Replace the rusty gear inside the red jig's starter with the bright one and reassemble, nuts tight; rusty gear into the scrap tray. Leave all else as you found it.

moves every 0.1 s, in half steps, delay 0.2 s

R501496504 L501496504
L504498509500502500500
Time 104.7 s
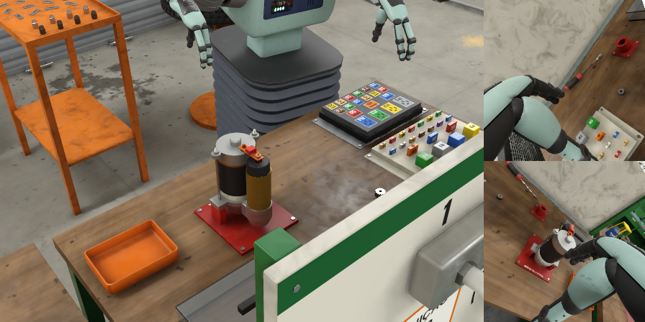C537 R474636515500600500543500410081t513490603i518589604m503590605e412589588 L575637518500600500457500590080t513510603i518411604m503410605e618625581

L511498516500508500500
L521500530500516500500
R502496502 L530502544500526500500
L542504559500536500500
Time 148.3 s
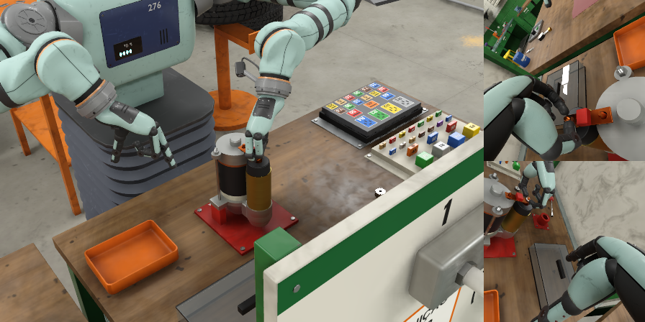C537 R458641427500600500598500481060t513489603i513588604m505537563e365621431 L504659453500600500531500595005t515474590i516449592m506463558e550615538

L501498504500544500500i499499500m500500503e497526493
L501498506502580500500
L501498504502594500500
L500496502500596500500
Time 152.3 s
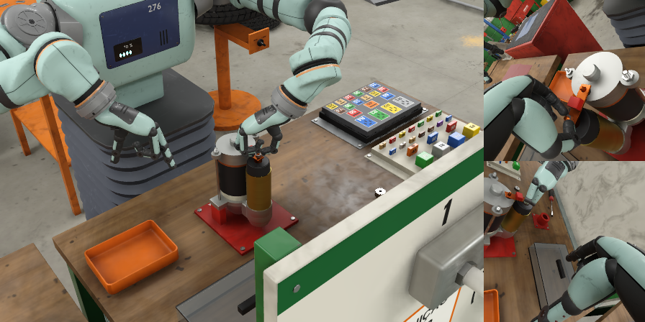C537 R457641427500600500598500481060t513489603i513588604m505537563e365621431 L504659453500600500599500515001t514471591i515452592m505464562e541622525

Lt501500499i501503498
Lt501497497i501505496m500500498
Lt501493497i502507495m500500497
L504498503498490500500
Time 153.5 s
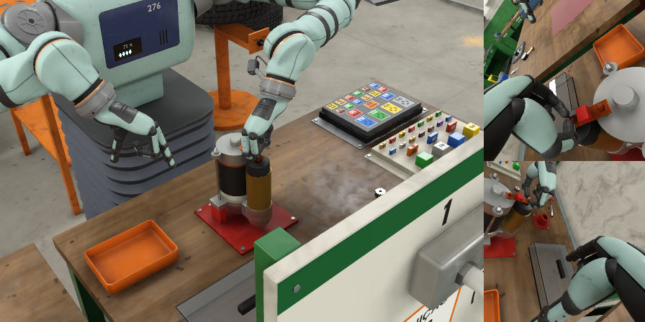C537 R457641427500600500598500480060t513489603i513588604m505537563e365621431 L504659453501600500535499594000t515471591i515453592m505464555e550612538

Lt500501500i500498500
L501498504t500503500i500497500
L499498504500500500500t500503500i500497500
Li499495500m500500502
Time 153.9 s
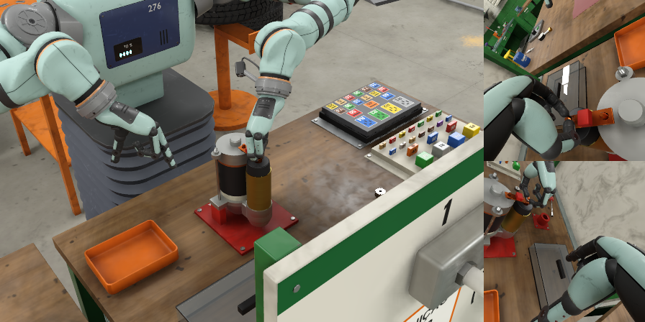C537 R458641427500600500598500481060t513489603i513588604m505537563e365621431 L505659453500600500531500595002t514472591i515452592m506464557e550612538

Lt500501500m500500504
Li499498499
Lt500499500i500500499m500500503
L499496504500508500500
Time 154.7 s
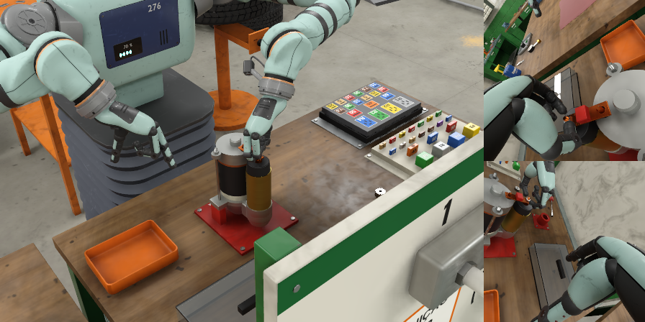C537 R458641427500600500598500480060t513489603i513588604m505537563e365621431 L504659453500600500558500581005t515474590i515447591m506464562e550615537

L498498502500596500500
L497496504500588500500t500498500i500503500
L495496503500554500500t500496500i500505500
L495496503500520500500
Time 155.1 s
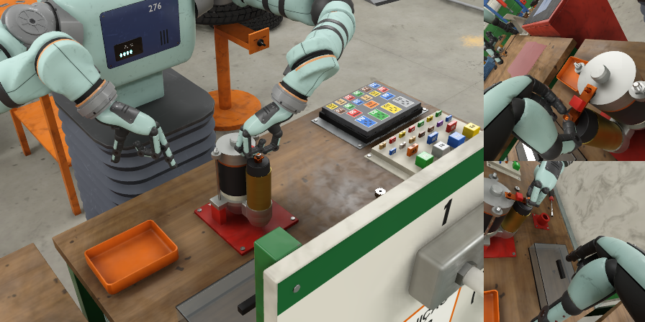C537 R458641427500600500598500481060t513489603i513588604m505537563e365621431 L505659453500600500597500524005t515473590i515448591m506464562e543621527

Lt500497500i501505500
Lt500502500i501505500
Li500503500
Lt500498498i500503498m500500499
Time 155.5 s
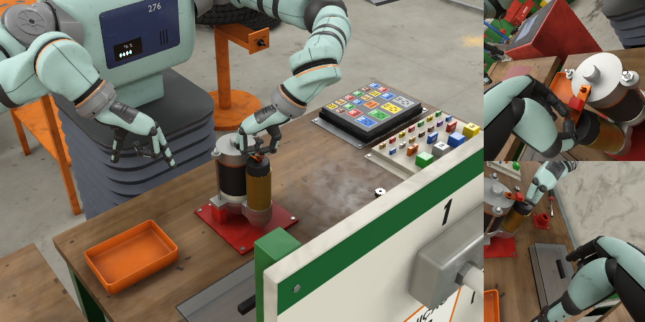C537 R458641427500600500598500481060t513489603i513588604m505537563e365621431 L504659453500600500599500516000t514471591i516452592m506464562e541621525

L502498502498492500500t501494497i501505496m500500498
L504498503498456498500t501492496i501506495m500500497
L504498503500420498500
L504498503500406500500t501492497i502508496m500500497
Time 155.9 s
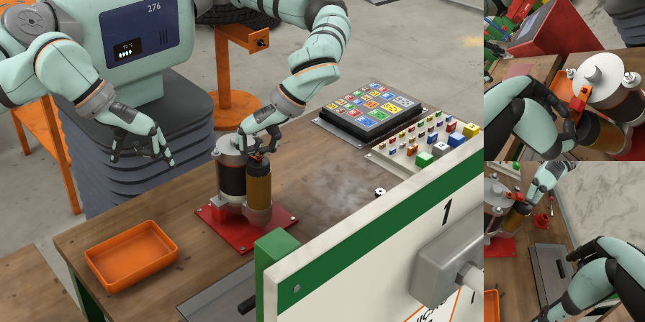C537 R458641427500600500598500481060t513489603i513588604m505537563e365621431 L504659453501600500596499529001t515472590i515453592m506464561e543621528

L504498503498402502500
L503498505498402502500m500500497
L501498504498412502500t500494498i500506497m500500499
L499498504498448502500t500499499i499502499m500500501
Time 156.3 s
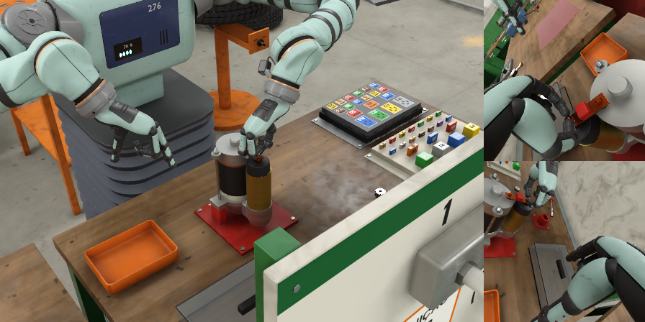C537 R458641427500600500598500480060t513489603i513588604m505537563e365621431 L504659453501600501552499585000t515471590i517453592m506464558e550613537

Lt500501500i499499500
Lt500502500i499498500
Lt501503500i500497500
Lt500503500i499497500
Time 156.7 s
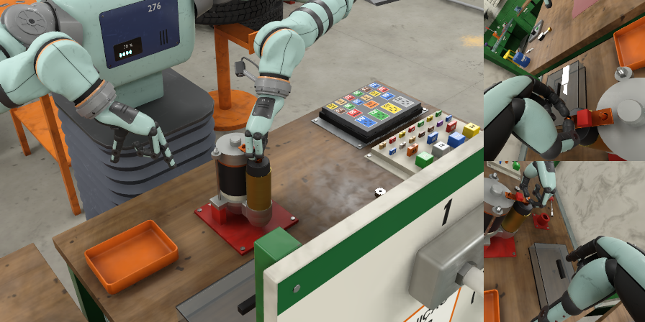C537 R458641427500600500598500481060t513489603i513588604m505537563e365621431 L504659453500600500531500595001t515472590i516452592m506464559e550610538

Lt500501500i499496500m500500502
Lm500500503
L499496504500508500500
L501498504500544500500
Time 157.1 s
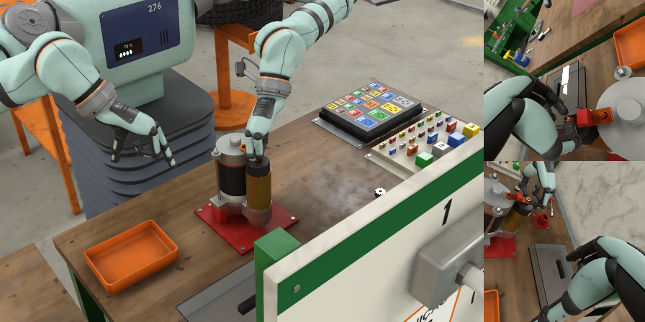C537 R458641427500600500598500481060t513489603i513588604m505537563e365621431 L504659453500600500532500595005t515474590i515448592m506464560e550610538

L501498504500578500500
L502496502500594500500m499500501
L502496502500598500500
L498498502500598500500
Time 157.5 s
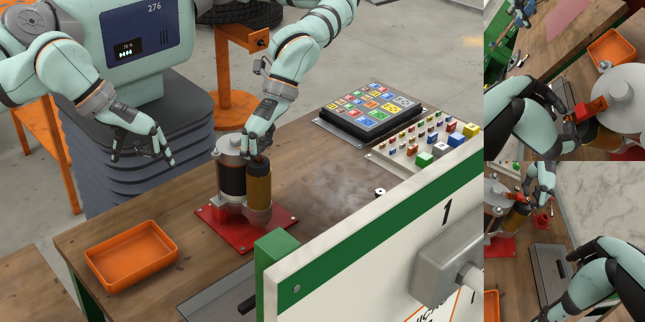C537 R458641427500600500598500480060t513489603i513588604m505537563e365621431 L505659453501600500573499569005t515473590i515447592m506464562e549616536

L493498503500588500500t500497500i500504500
L495496503500552500500t500496500i501505500
L499496504500518500500t500496500i501506500
Lt500497500i501506499
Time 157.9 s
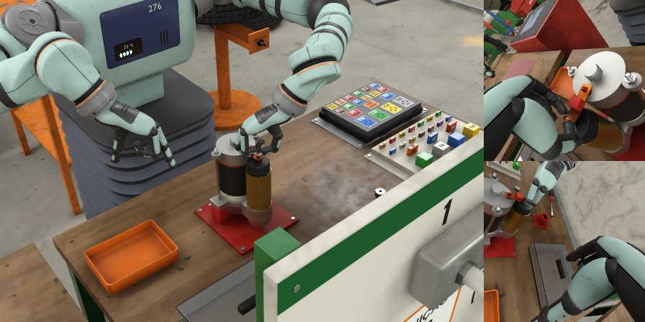C537 R458641427500600500598500481060t513489603i513588604m505537563e365621431 L504659453500600500599500516002t515472590i515450592m505464562e541620525

Lt500502500i500504499
Lt500499499i500503498
L500498502500490500500t501497498i501505497m500500498
L502498502500454498500t501496498i501505497m501500497
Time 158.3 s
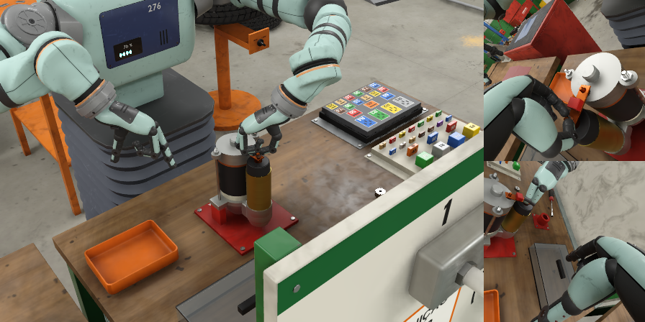C537 R458641427500600500598500481060t513489603i513588604m505537563e365621431 L504659453500600500599500515000t515471590i515452593m505464562e541620525

L502498502500420498500t500494497i501507496
L503498505498404500500t500493497m500500497
L503498505498402502500m500500497
L502498502498404502500t501492496i502508495
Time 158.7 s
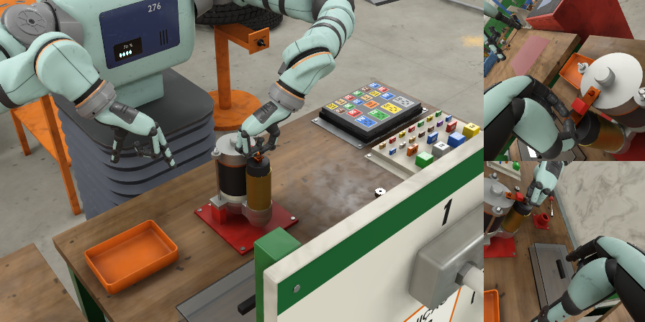C537 R458641427500600500598500481060t513489603i513588604m505537563e365621431 L504659453501600501579499561000t515471590i515452592m506464559e548618534

L502498502498412502500t500495497i501506497
L502496502498446502500t500498499i500502499m500500501
Lt500501500i500499500
Lt500502500i500498500
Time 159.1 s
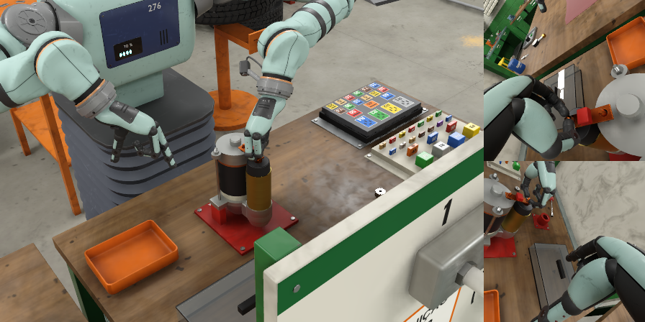C537 R458641427500600500598500481060t513489603i513588604m505537563e365621431 L504659453500600500532500595000t515471590i515453592m505464557e550608538

Lt500502500i500497500m500500501
L499498504t500503500i499495500m500500502
Lt500501500m500500503
Lm500500503
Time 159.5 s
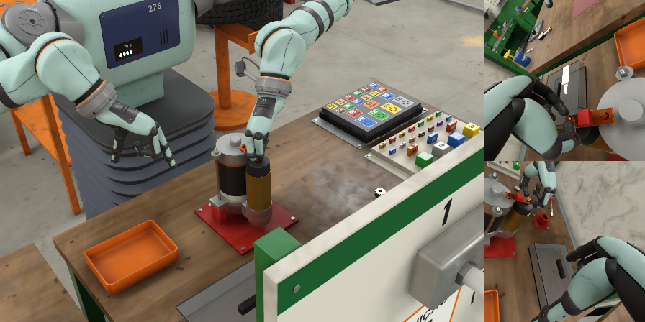C537 R458641427500600500598500481060t513489603i513588604m505537563e365621431 L505659453500600500531500595003t515473590i515450592m505464559e550608538

L499498504500510500500
L501498504500544500500
L501498504502578500500m500500501
L501498504500594500500
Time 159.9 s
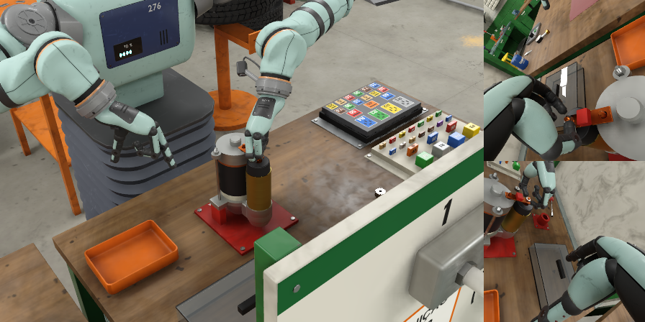C537 R458641427500600500598500481060t513489603i513588604m505537563e365621431 L504659453501600500545500589005t515473590i515447592m505464561e550610538

L500496502500598500500
L498496502500598500500
L495496503500588500500t500497500i500504500
L495498503498552500500t500496500i501505500
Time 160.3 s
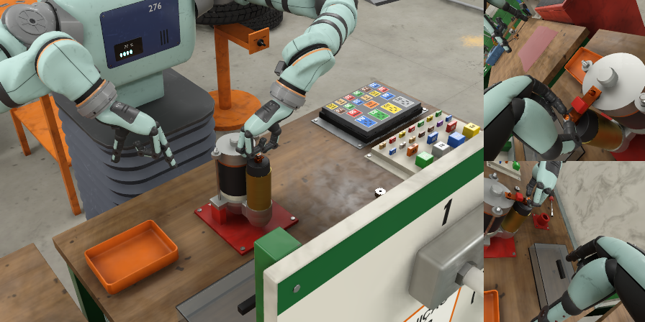C537 R458641427500600500598500481060t513489603i513588604m505537563e365621431 L505659453500600500593499538005t515473590i515447592m505464562e545619530

L497496504498518500500i501505500
L501496506500502500500t500497500i501506500
Lt500502500i500505500
Lt500501499i500501499
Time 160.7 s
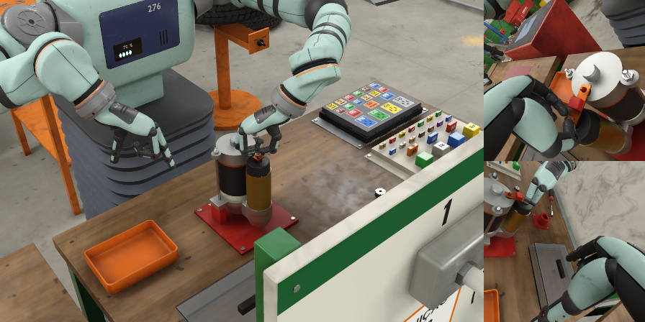C537 R458641427500600500598500481060t513489603i513588604m505537563e365621431 L504659453500600500599500515000t514471591i516452592m505464562e541620525

Lt501498498i501504497m500500499
Lt501494497i501506496m500500498
Lt501493497i502508496m500500497
Lm500500497
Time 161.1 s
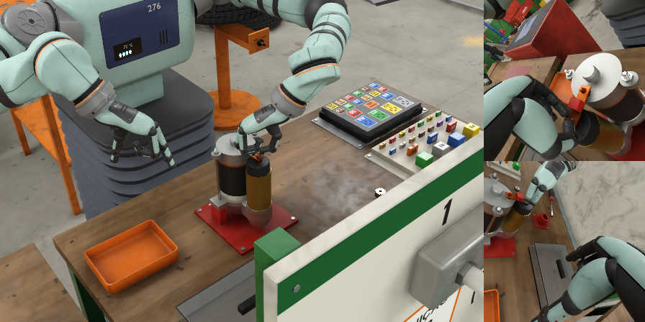C537 R457641427500600500598500480060t513489603i513588604m505537563e365621431 L504659453500600500599500515000t515471590i516453592m506464561e541620525

L502498502500490500500t501492497m500500497
L502498502500456500500i500508495m500500497
L502498502500420500500
L501498504500404500500m500500497
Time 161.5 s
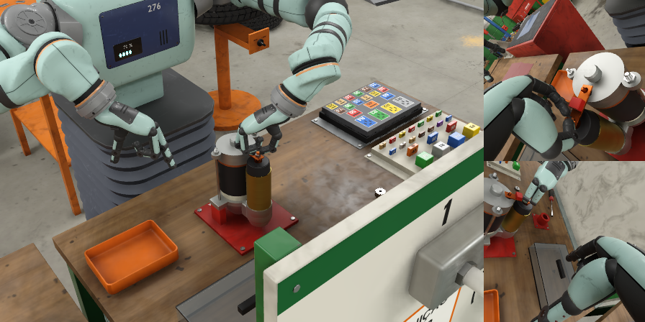C537 R458641427500600500598500481060t513489603i513588604m505537563e365621431 L504659453500600500596500529000t515471590i517453592m506464558e543619528

L504498503498402500500
L502498502498404500500
L502498502498414502500t500495497i501506497m500500499
L502498502497448504500t500498499i500502499m500500501
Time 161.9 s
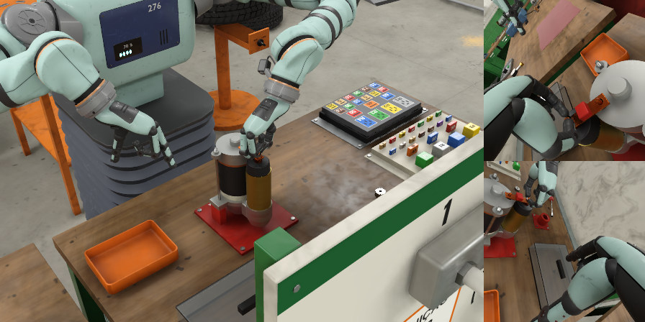C537 R458641427500600500598500480060t513489603i513588604m505537563e365621431 L504659453502600501552499585000t515471591i515453592m506464555e550611537

Lt500501500i500499500
Lt500501500i500498500
L501498504500500500500t500502500i500497500
L499496504t500503500i500497500
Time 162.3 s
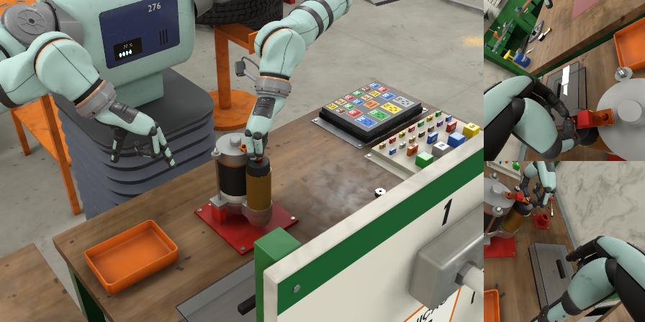C537 R458641427500600500598500481060t513489603i513588604m505537563e365621431 L504659453500600500531500595001t515471590i515452592m506464556e550607538

Lt500502500i499496500m500500502
Lm500500504
L499498504500508500500m500500505
L501498504500544498500m500500504
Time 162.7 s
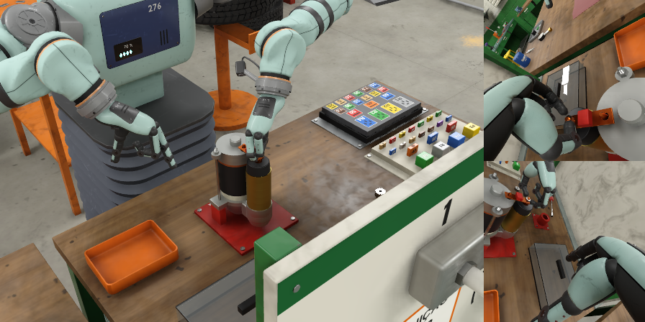C537 R458641427500600500598500481060t513489603i513588604m505537563e365621431 L504659453500600500531500595005t515474590i515448592m506464557e550607538

L501498504500578498500
L502498502500592500500m500499502
L500498502500596502500
L497498504500596500500
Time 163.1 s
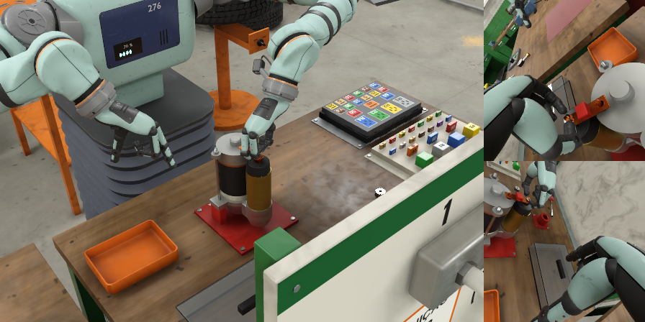C537 R458641427500600500598500480060t513489603i513588604m505537563e365621431 L505659453501600500572499569006t515474590i515447592m506464561e549614536

L495496503500588500500t500497500i501504500
L495496503500554500500t500496500i501505500
L495496503500520500500t500496500i501505500
Lt500497500i500506500
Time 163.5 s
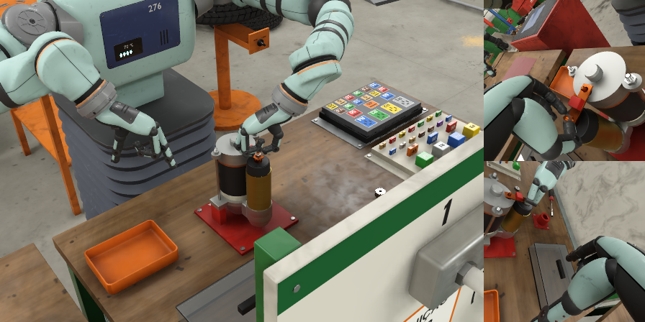C537 R458641427500600500598500481060t513489603i513588604m505537563e365621431 L504659453500600500598500517003t515472590i515450592m506463562e542619526

Lt500502500i500505500
hold
Lt501498498i501503497
L502500502500490500500t500494497i501505496m500500497
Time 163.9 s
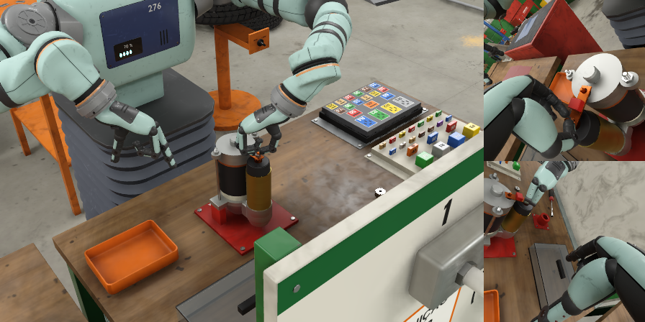C537 R458641427500600500598500481060t513489603i513588604m505537563e365621431 L504659453500600500599500515001t515472591i515453593m506463562e541619525

L504500503500456500500t501492496i502507494
L504498503500422498500i502507496
L504498503498406500500t501492497i502508496m500500497
L504496503498402500500
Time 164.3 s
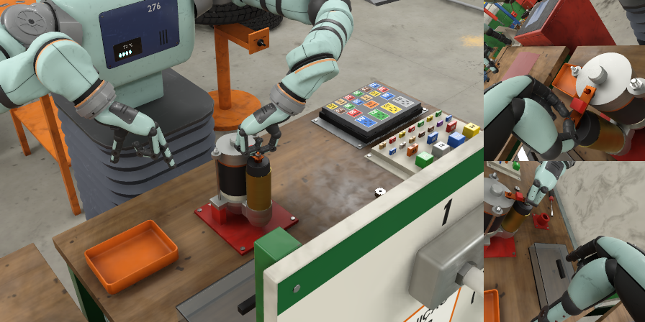C537 R458641427500600500598500481060t513489603i513588604m505537563e365621431 L504659453501600501589499545001t515471590i517453592m506463560e546618531

L501496504498402502500i499508496m500500497
L501498504498412502500t501495498i499506497m500500499
L501498504498448502500t500499499i499502499m500500501
Lt500501500i502500500e498486500
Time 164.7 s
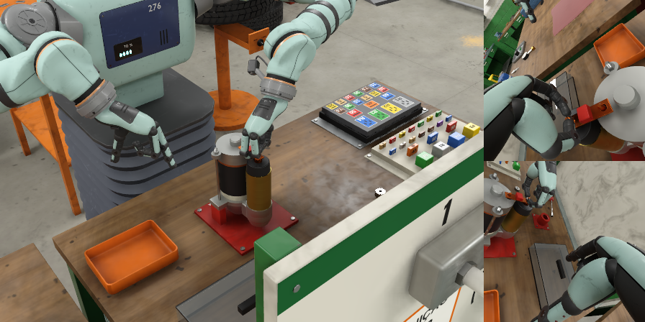C537 R458641427500600500598500480060t513489603i513588604m505537563e365621431 L504659453501600500539499592000t515471590i516453592m506463557e550607538

Lt500502500i501499500
Lt500503500i501497500
L499496504t500503500i501496500
Lt500502500i501496500
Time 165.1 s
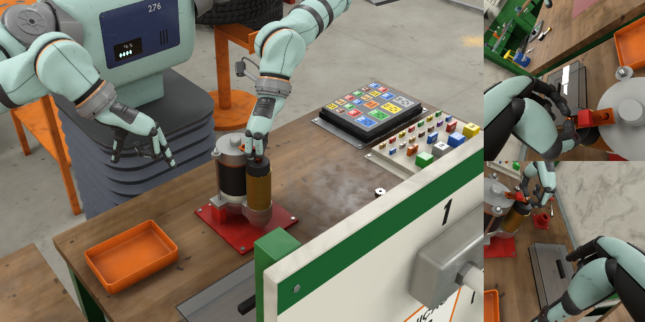C537 R458641427500600500598500481060t513489603i513588604m505537563e365621431 L505659453500600500531500595002t515473590i518452592m506463558e549605538

Lt500501500i499496500m500500502
L500498502500508500500t500499500i498498500m500500503
L501498504502544500500i497499500
L501498506502580500500m500500502
